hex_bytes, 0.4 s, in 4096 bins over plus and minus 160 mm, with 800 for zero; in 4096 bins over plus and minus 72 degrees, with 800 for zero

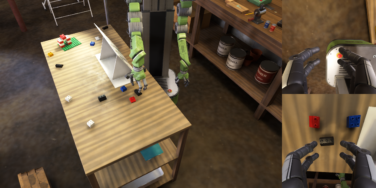R -33 1011 1015, 0 100 1, -55 -1 83, 60, tips 19 -38 147, 18 38 147, -18 38 147, -18 -38 146. L 348 1423 1445, 0 100 0, -100 0 -5, 49, tips 18 33 146, 18 -33 146, -18 -33 146, -18 33 146. Base. Camera 1865, -1 73 68, 100 2 0

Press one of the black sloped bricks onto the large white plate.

7A17BF83A8017FD7B48688008008008008008008008008008008008008008008008008008009AF800800800800800800800800800800800800800800800
